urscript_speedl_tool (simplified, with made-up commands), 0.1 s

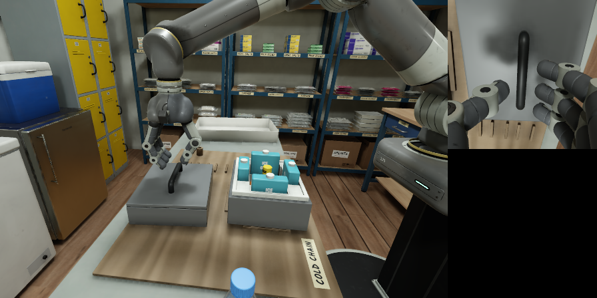R -130 268 565, 0 100 0, -100 0 2, 30, tips 0 -28 176, 30 25 178, 0 26 178, -30 26 178. Base. Camera 418, 1 39 92, 100 -2 0

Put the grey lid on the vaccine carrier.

speedl(in_tool([-0.005, -0.002, 0.109, 0.00, 0.00, 0.00]), a=5)
rq_move(204)
set_thumb([0.000, 0.000, 0.000])
set_index([0.000, 0.000, 0.000])
set_middle([0.000, 0.000, 0.000])
set_ring([0.000, 0.000, 0.000])
set_base([0.000, 0.000, 0.00])
